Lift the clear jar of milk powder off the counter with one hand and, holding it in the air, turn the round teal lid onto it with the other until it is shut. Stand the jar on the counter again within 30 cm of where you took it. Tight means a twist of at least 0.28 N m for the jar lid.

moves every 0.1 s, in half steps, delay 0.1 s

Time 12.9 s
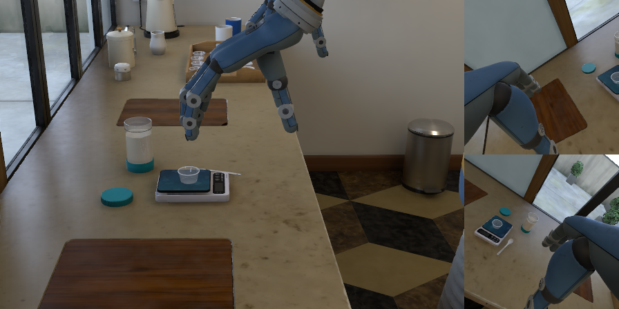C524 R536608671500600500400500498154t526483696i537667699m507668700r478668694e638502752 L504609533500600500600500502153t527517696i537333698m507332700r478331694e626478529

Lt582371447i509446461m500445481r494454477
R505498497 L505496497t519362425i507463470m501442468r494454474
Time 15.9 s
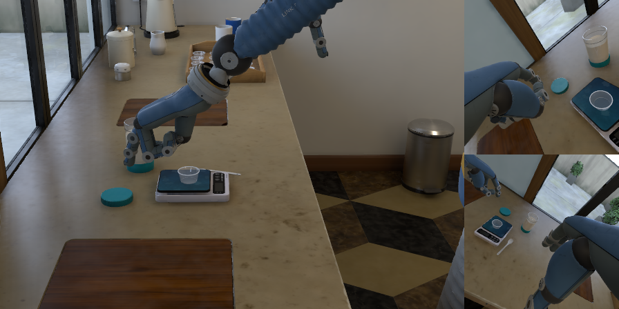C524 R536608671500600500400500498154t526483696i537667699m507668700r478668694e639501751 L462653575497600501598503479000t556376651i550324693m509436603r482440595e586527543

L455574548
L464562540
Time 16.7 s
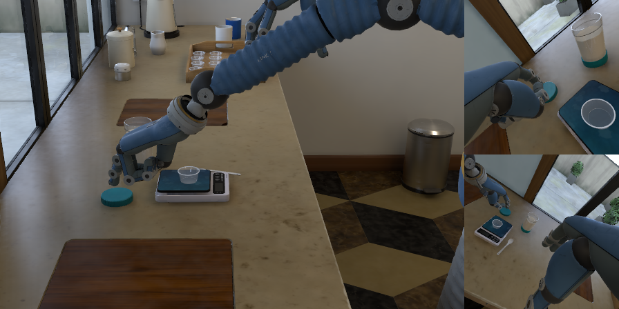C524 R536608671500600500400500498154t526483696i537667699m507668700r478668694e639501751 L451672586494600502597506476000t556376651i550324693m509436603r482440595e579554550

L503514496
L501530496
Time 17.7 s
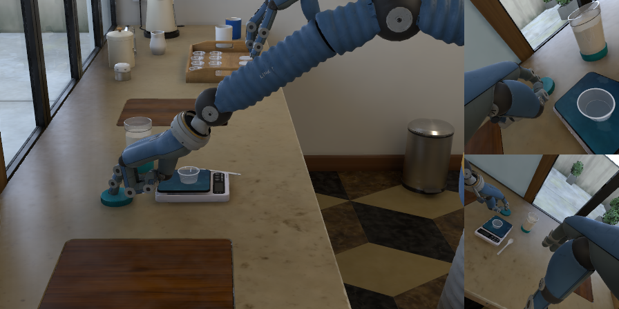C524 R537608671500600500400500498154t526483696i537667699m507668700r478668694e638501751 L451679585491600503596510475000t556376651i552320691m509436603r482440595e578558548

L547506434i497507503
L552506432i497509504
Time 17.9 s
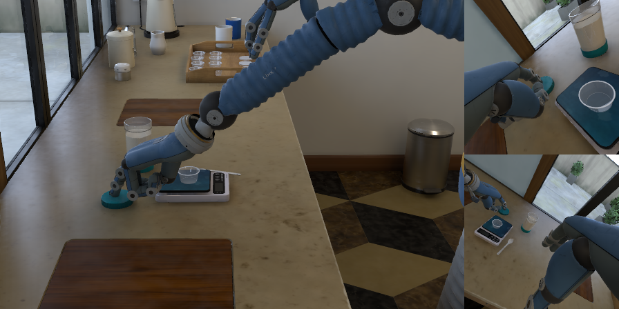C524 R536608671500600500400500498154t526483696i537667699m507668700r478668694e638501751 L453680582490599503596511475000t556376651i552318691m509436603r482440595e579554545

L555506435
L557506439i498509504
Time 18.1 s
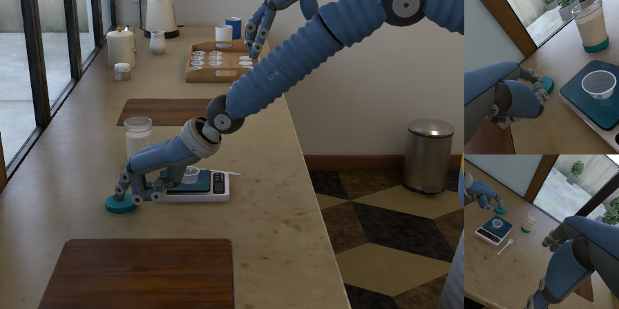C524 R536608671500600500400500498154t526483696i537667699m507668700r478668694e638501751 L457680576489599503596511475000t556376651i551320692m509436603r482440595e579549541

L559506441
L562508446i498509503
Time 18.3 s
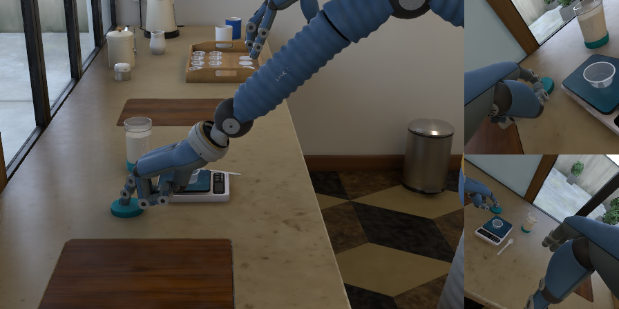C524 R537608671500600500400500498154t526483696i537667699m507668700r478668694e638501751 L461679571489599503596511476000t556376651i550321692m509436603r482440595e580545536

L566508448i498508503
L567508451
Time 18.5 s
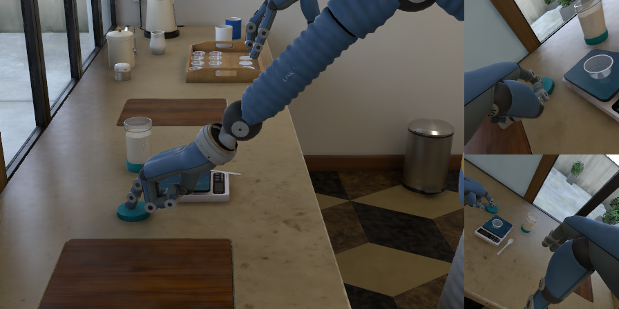C524 R537608671500600500400500498154t526483696i537667699m507668700r478668694e638501751 L465679567489599503596512476000t556376651i550322693m509436603r482440595e580541532

L567508455i499509503
L563508456i499509503
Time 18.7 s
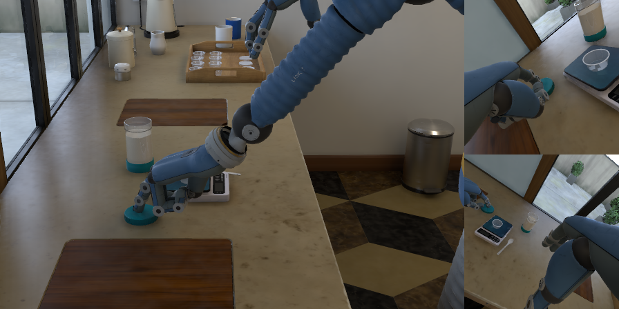C524 R537608671500600500400500498154t526483696i537667699m507668700r478668694e638501751 L470679563489599503596512476000t556376651i550322693m509436603r482440595e582538529

L556508463
L547506470i499508502
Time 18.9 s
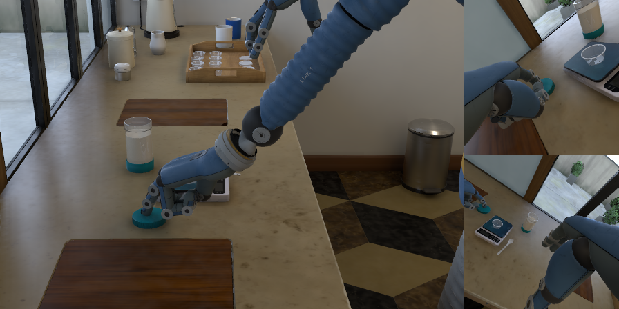C524 R537608671500600500400500498154t526483696i537667699m507668700r478668694e638501751 L475679560489599503596512476000t556376651i550324693m509436603r482440595e583535526

L531490480
L516468490i499508502
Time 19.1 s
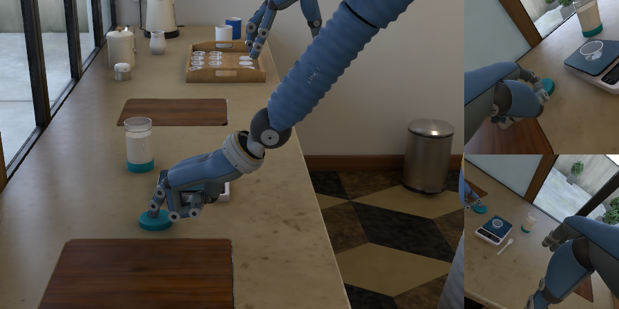C524 R537608671500600500400500498154t526483696i537667699m507668700r478668694e638502752 L478679557489599503596512476000t556376651i550324693m509436603r482440595e584532523

L494440503
L470416516497500492500i500504501
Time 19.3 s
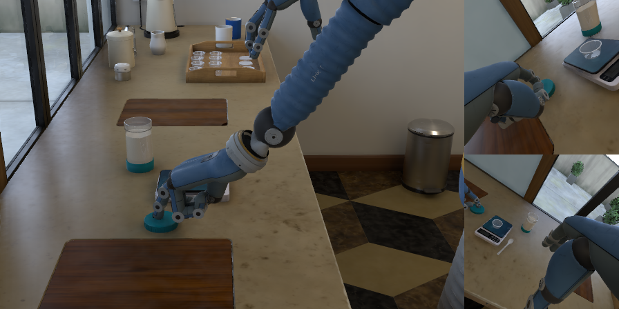C524 R536608671500600500400500498154t526483696i537667699m507668700r478668694e638502752 L480678556490599503596510476000t556376651i549329694m509436603r482440595e584530522

L441412530497500492500i501495499
L420424541495500489500i501493498
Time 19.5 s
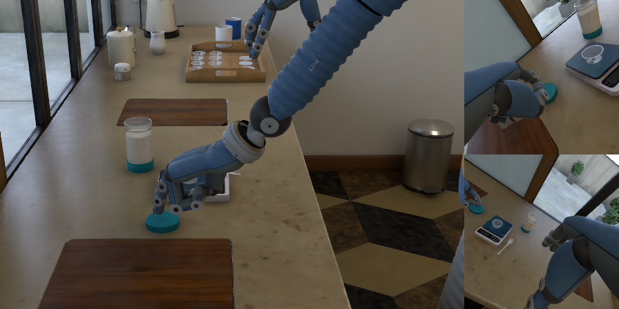C524 R536608671500600500400500498154t526483696i537667699m507668700r478668694e639502752 L478672557492600502597508476000t556376651i549332695m509436603r482440595e586527524

L415446545i501493498
L420458541497500494500
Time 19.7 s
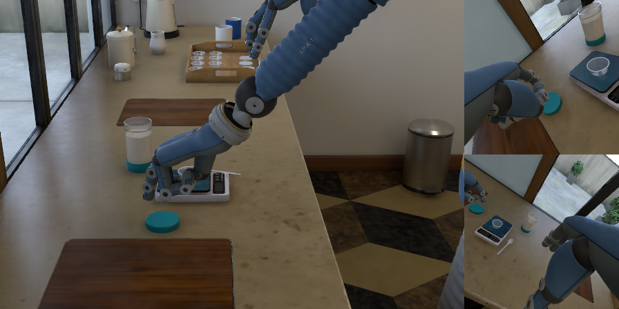C524 R537608671500600500400500498154t526483696i537667699m507668700r478668694e639501752 L474667559495600502597506476000t556376651i549330695m509436603r482440595e586527528

L435466533
L450472525500500502500
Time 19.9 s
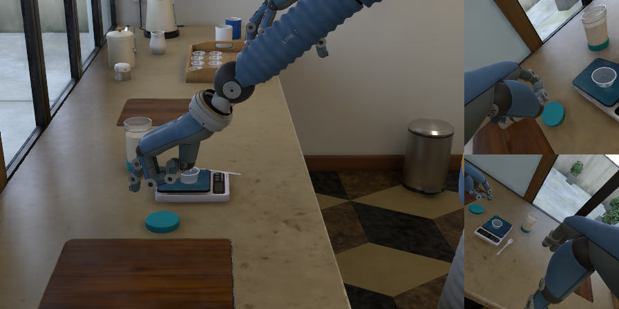C524 R536608671500600500400500498154t526483696i537667699m507668700r478668694e638501751 L467663563499600500597501475000t556376651i550325693m509436603r482440595e584531533

L472482514
L487490506
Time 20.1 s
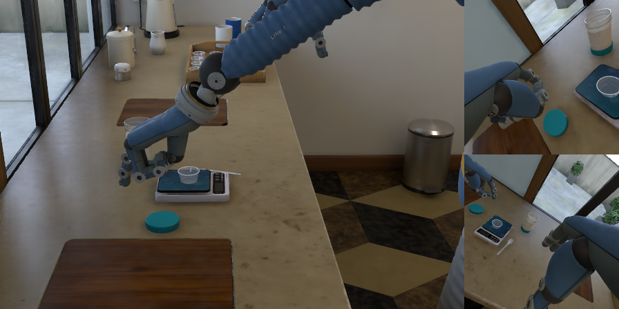C524 R536608671500600500400500498154t526483696i537667699m507668700r478668694e638501751 L460660567501600500597499475000t556376651i550325693m509436603r482440595e582535535

hold
hold
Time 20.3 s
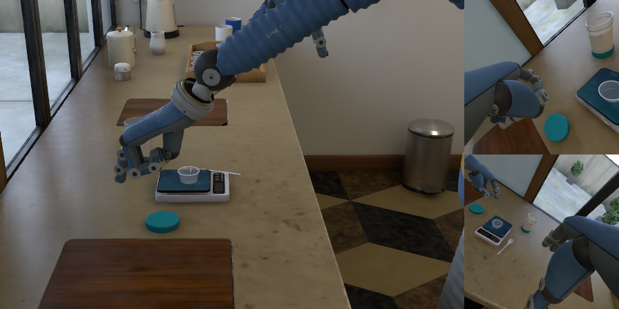C524 R536608671500600500400500498154t526483696i537667699m507668700r478668694e639501751 L458659568501600500597499475000t556376651i550325693m509436603r482440595e582536536

hold
hold
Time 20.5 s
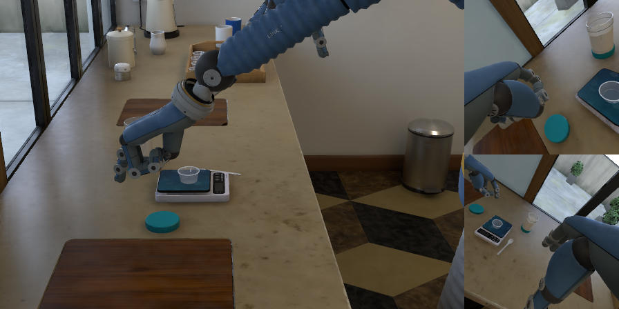C524 R537608671500600500400500498154t526483696i537667699m507668700r478668694e639501752 L458659568500600500597500475000t556376651i550325693m509436603r482440595e582536536

hold
hold
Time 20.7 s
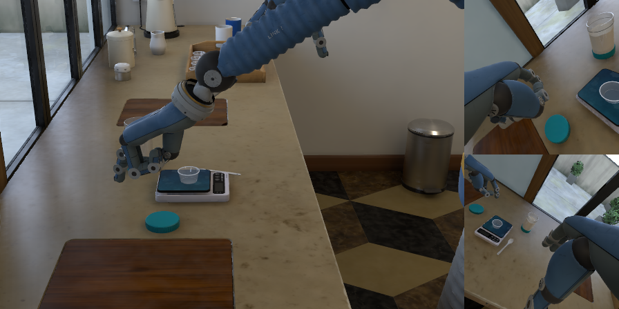C524 R537608671500600500400500498154t526483696i537667699m507668700r478668694e639501752 L458659568499600500597501475000t556376651i550325693m509436603r482440595e582536536

L507494495
hold
hold
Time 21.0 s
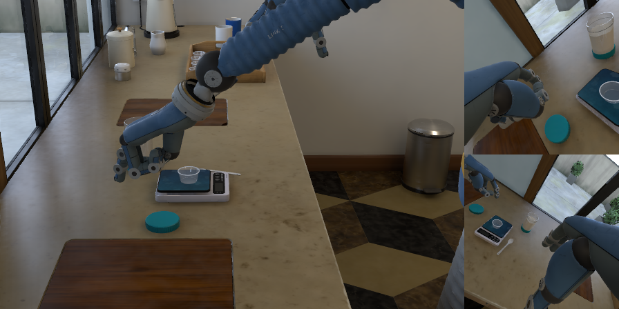C524 R537608671500600500400500498154t526483696i537667699m507668700r478668694e639501752 L458659568499600500597501475000t556376651i550325693m509436603r482440595e582536536

L505496497
hold
hold
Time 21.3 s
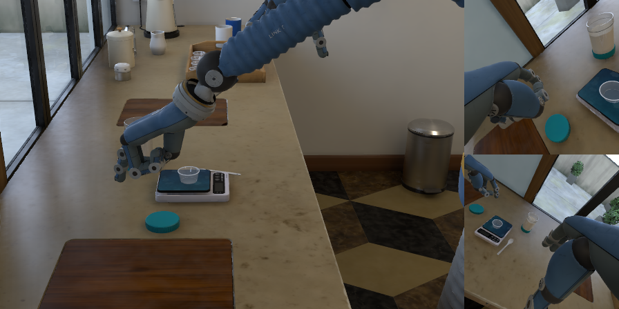C524 R537608671500600500400500498154t526483696i537667699m507668700r478668694e639501751 L458659567499600500597501475000t556376651i550325693m509436603r482440595e582535536

hold
Lt499513514i499501501m500501509
Lt493553542i496505504m500495545r500499502
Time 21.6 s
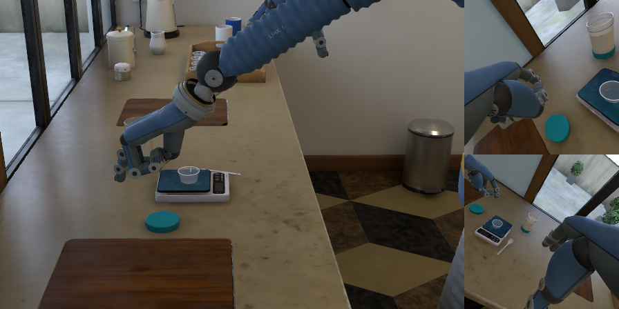C524 R536608671500600500400500498154t526483696i537667699m507668700r478668694e639501751 L458659567499600500597501475000t556376651i550325693m509436603r482440595e582535536

Lt485595549i493505504m500463581r500498506
Lt479611532i493505503m501417582r500498507
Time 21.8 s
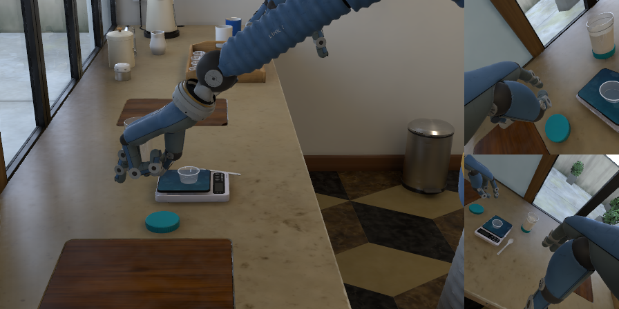C524 R536608671500600500400500498154t526483696i537667699m507668700r478668694e639501751 L458659567499600500597501475000t553405680i548327696m509438631r482439596e582535536

Lt480584508i496505502m502404551r500498507
Lt484550496m502433516r500498506
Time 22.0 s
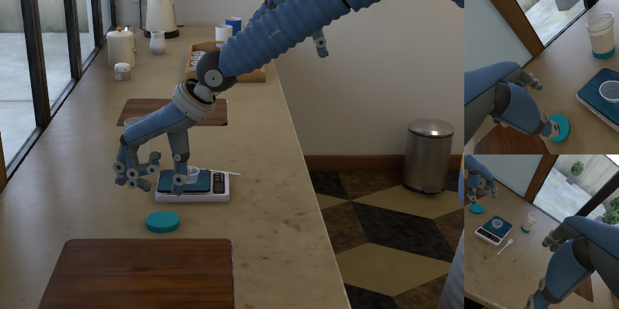C524 R536608671500600500400500498154t526483696i537667699m507668700r478668694e639501751 L458659567499600500597501475097t539479703i543330697m509383694r482438601e582536536

Lt491524495m501468501
Lt495513497
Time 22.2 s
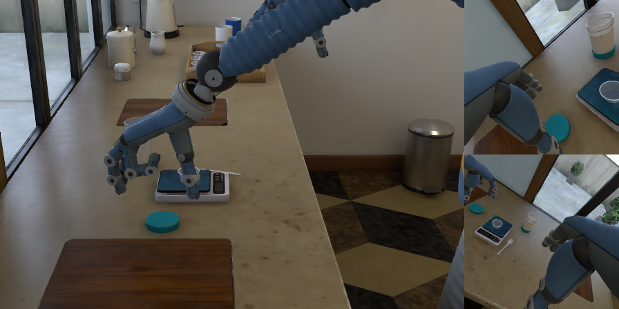C524 R536608671500600500400500498154t526483696i537667699m507668700r478668694e639501751 L458659567499600500597501475146t529508699i542333698m511339700r482436605e582536536

Lt498507498r500499501
Ri501500500r500498500
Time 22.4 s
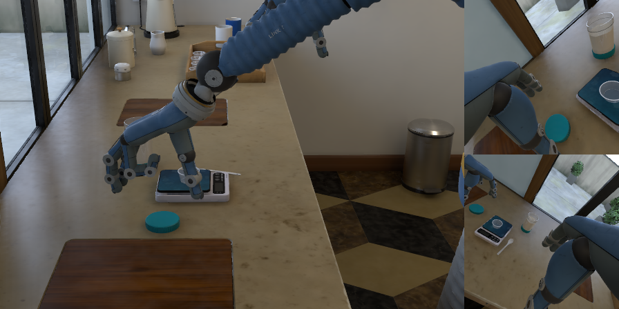C524 R536608671500600500400500498154t526483696i537667699m507668700r478668694e639501751 L458659567499600500597501475153t527515697i542333698m511333700r481436606e582535536

Ri502500500m501500500r500469500
Ri504500500m503500500r501419478
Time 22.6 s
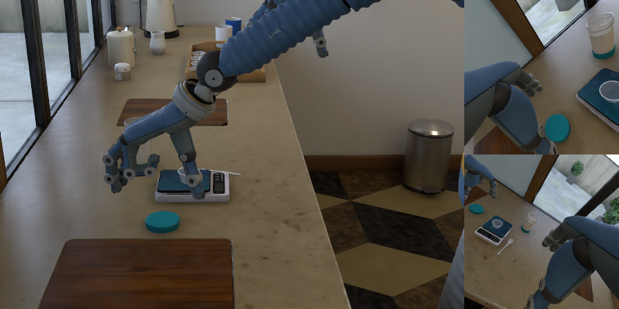C524 R536608671500600500400500498154t526483696i538667699m507668700r478667694e639501751 L458659567499600500597501475153t526518696i542333698m511333700r481435606e582535536

Rm504500500r503402432
Rr503434418
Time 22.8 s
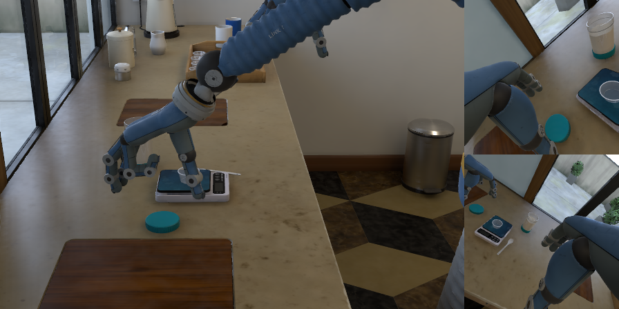C524 R536608671500600500400500498154t526483696i540667699m509668700r478608685e639501752 L458659567499600500597501475153t526518696i542333698m511333700r481435606e582535536

Rr503477438
Rr501498480
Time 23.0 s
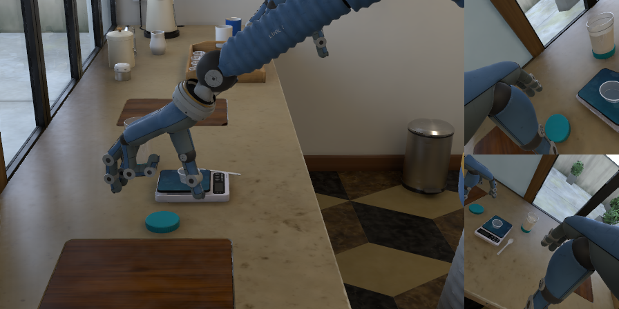C524 R537608671500600500400500498154t526482696i541667699m511668700r481564621e639501751 L458659567499600500597501475153t526518696i542333698m511333700r481435606e582535536

Rr501500493
hold
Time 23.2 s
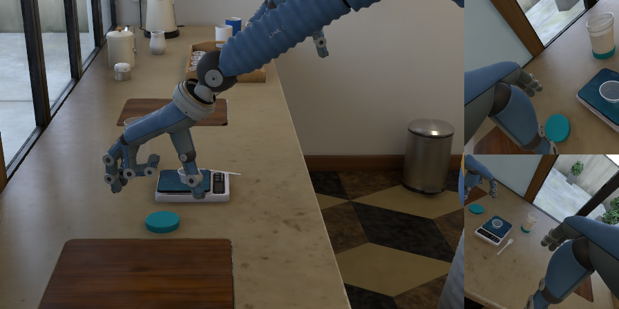C524 R537608671500600500400500498154t526482696i541667699m511668700r482564611e639501751 L458659567499600500597501475153t526518696i542333698m511333700r481435606e582535536

R488498500t500508502i501488501m500492500 L504498499500498500500t500486502i500513502m500508500
R461500503496500501500t500512502i501484501m500488500 L504502499500492500500t500482502i500516502m500512500
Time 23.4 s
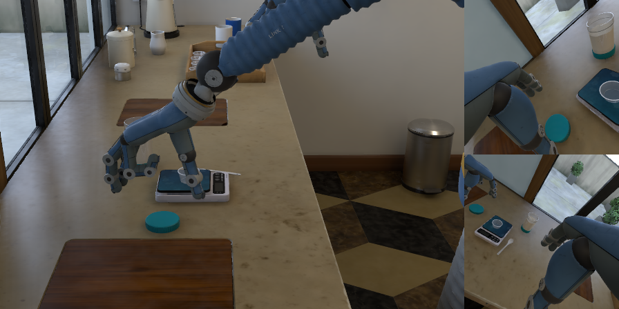C524 R536608671500600500400500498154t526482696i541667699m511668700r482565608e639501751 L458659567499600500597501475153t526517696i542333698m511333700r481435606e582535536

R428504510488502502500t500510501i500486500m500488500 L504504499500488500500t500484501i500514501m500511500
R399510516475506505500t500512500i500489500m500488500e452554514 L504506499500484500500t500490500i500510500m500512500
